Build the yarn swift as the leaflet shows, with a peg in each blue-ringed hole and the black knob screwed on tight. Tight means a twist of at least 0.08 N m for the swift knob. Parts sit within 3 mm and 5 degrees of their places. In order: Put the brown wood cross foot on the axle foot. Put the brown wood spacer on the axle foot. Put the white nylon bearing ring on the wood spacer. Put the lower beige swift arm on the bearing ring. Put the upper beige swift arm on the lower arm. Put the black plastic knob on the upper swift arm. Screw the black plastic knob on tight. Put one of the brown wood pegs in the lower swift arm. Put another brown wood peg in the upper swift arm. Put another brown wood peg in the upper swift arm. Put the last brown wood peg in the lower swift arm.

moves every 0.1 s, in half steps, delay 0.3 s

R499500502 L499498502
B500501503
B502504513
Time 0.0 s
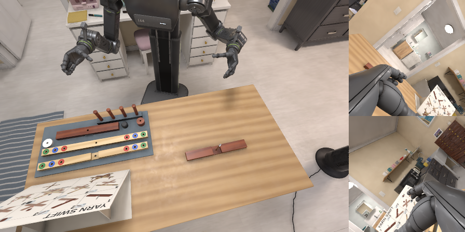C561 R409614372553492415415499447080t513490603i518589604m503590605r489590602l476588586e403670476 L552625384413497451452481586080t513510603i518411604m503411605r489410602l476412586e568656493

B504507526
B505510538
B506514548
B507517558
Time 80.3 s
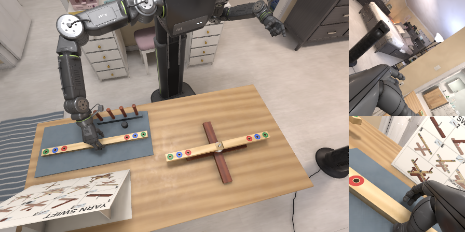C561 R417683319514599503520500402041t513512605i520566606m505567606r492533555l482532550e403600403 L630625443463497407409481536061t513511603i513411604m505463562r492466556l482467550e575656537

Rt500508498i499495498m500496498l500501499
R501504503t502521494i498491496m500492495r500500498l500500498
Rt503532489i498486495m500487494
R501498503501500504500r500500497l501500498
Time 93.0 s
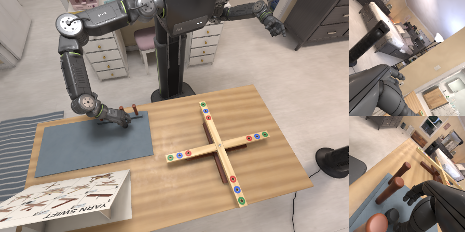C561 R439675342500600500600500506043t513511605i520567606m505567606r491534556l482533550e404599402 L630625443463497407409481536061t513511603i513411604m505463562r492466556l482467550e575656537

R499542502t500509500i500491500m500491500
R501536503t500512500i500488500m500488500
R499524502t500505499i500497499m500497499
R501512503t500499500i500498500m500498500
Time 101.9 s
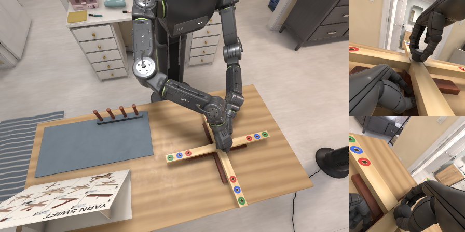C561 R553667310500600501544501410023t512521604i520557605m505557605r491536547l482535543e475617367 L553685325427558463454500589004t514473605i513449605m505463563r492466556l482467550e583652437

R499500502499474502500t500499500i500502500m500501500 Lt497501500
R499500502500416500500t500499500i500502500m500502500
R497500503500376500500t500498500i500502500m500502500e427496490 Lt499498499i500502499r500500499
R497498503500358500500t500495500i500506500m500505500r500499501l500500501 Lt500493498i501507498m500500498r500500498l500500498
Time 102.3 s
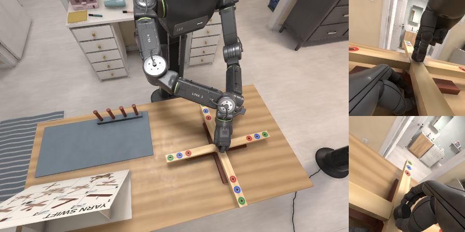C561 R553667310500600500500500400026t512519605i521558605m505559606r491536547l482535543e484617368 L553685325427557463454500589004t514473604i513449605m505463563r492466556l482467550e583652437

R497496501499352497500i499505500l500500502 Lt500489496i502511496m500500497r500500497l501500498
R499492497499356497500t501498500r500498505l501498504 Lt500487496i502512496
R501492498498372495500r500499503l500499503 Lt498506502i498493502m500500501r500500502l500500501
R503492499498390493500r500499505l501498504 Lr500500502
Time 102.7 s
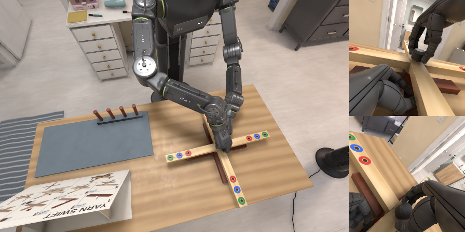C561 R553668310498600502559503420034t512516605i521562605m505562606r491536547l481535543e475616366 L553685325427558463454500589000t514470603i514453604m505463562r492466554l482467549e583652437

R504494501500406494500r500499504l500499503
R503496503499420496500t500504500i500497500m500496500r500499504l501499503 Lt498506502i499494502m500500501
R504498508499446496500t500505500i500495500m500494500
R501498509499478497500t500505500i500495500m500494500 Lt497504501i499495501
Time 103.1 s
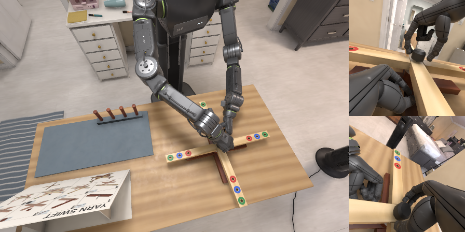C561 R553668309498600500597502475037t513515605i520564605m505564606r491534552l482533548e478617367 L553685325427558463454500589000t514470604i514452604m505463562r492466555l482467550e583652437

R500498506498522499500t500505500i500495500m500495500 Li499495501
R497498503499556502500t500502500i500499500m500499500
R498498506500578500500t501512497i499495499m500494498r500501499l500501499e405512487
R499500508500600500500t503525492i499488497m499489495r500500498l500500498 Lt497503500i499496501
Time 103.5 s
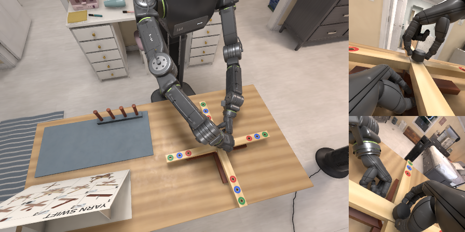C561 R553667309500600500600500501028t513518605i520559605m505558606r491533555l482532550e491614369 L553685325427557463454500589004t514473605i513450605m505463562r492466555l482467550e583652437

R501500509499618497500t504529488i498485495m499486493r500500497e440492491
R503498510499634496500t504526490m499489495l501500498e472496496 Lt496503501
R504498508498644495500i498484495m500487495r500500498l501501498e511500500
R505498504497648497500t504524492i498485496m500488496r500500498 Lt496503500
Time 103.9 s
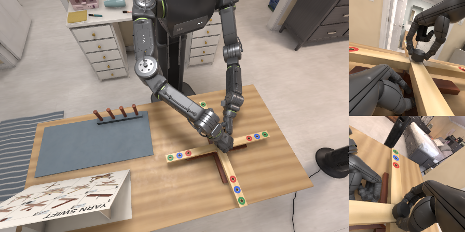C561 R552668309498600500591502459022t512522604i520558605m505555605r491534554l482533549e478617367 L553685325427558463454500589005t513473604i513449605m505463562r492466555l482467550e583652437

R506498502496650499500t504521493i499487496m500490496l500500499
R506498502496620499500t502510498i499494499m500495499 Lt496503500
R503498503496572499500t501500500i500501500m500500499r500500501l500500501
R503498503497500501500t502500500i499502500m500501500 L501502503500500500500t496502500
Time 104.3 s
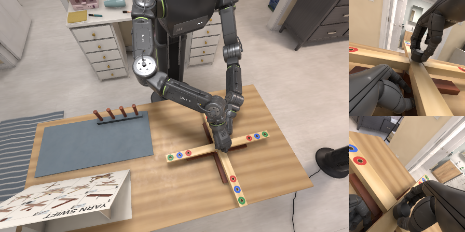C561 R552668310499600502538502407021t510522604i520558605m505555605r492534551l482533547e475616366 L553684325427558463454500589005t513473605i513447606m505463562r492466555l482467550e583652437

R501498503499434502500t502499500i500503500m500502500e458496493 Li499499500
R501500503500386500500t502499500i500503500m500502500
R499498502500362500500t502497500i500504500m500504500
R499498502501354498500t502494500m500506500r500500502l500500501 Lt496501500
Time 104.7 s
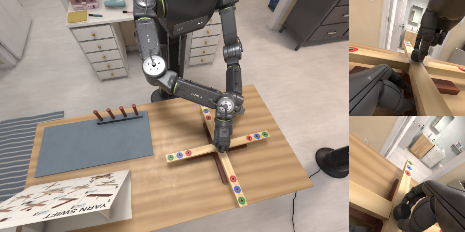C561 R553667310500600500506500400025t509520604i520559605m504557605r492534552l482533547e484617367 L553684325427557463454500589006t513474605i513447606m505463562r492466555l482467550e583652437

R498496499499354497500t502496500m501506500 L501502504
R499494497498368495500l500500501
R501494498498386493500m501501500r500500502l500500501 Li500500499
R503496499498402495500m500499500 Lt496500500
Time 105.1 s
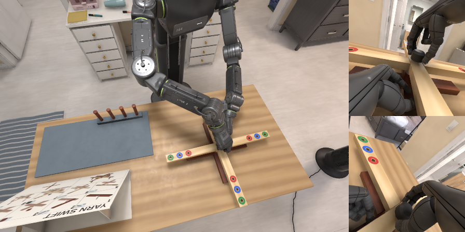C561 R553668310498600502570503429034t512516604i520563605m504562605r492534553l482533548e475616366 L553684325427557462454500589006t513474604i513447606m505463562r492466555l482467550e583652437

R504498501499414496500t500502500i500499500l500500501
R502498505499438496500t500505500i500495500m500496500
R503498510501466498500m500496500 Li500500501
R499498508500508500500t500504500i500495500m500496500
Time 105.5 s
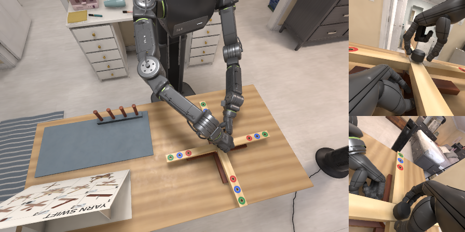C561 R553668309499600500599501483036t513515604i520563605m505564605r492533555l482533549e480617367 L553684325427557462454500589006t513474605i513448605m505463562r492466555l482467550e583652437

R498496506499546502500t500499500i500501500m500496500
R496498505499574502500m500496500e399516485 Lt495500500i500501500
R497498508499570497500t501506499i500496499m500498499
R501500509499548496500t502521494i499488497m500493497r500500498l501500499 Lt495499500
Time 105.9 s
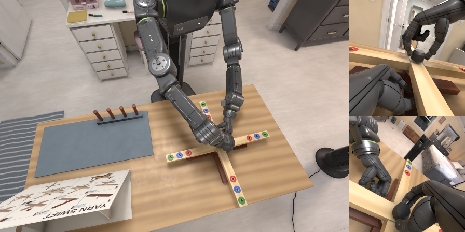C561 R553668309500600500600500498029t512518604i520560605m505560605r492534555l482533550e491615369 L553684325427557462454500589005t513474605i513448606m505463562r492466555l482467550e583652437

Rt504532488i498482495m499487494l501500498
Rt504533486i498482494m499486494r500500497
Ri498481494m500486494l500500498 Lt495500499
Rt506533486r500500498l500500498
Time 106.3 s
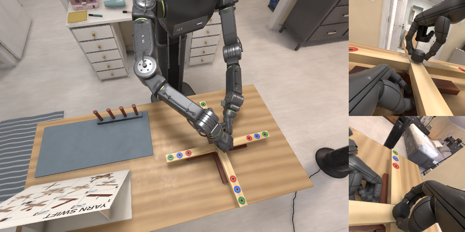C561 R553667309500600500594500465023t512522604i520558605m505556604r492534555l482533549e477617366 L553684325427557463454500589004t513473605i513449606m505463562r492466555l482467550e583652437

Rt507530487i498483495m500487495r500500498
R501498504499524502500t507525491i497486496m499490497r500500498l500500498 L501504503
R501500504501564503500t507522493i497488497m499492498r500500498 L501506503
R501500504501606503500t507517495i498490497m500494498r500500498l500501498
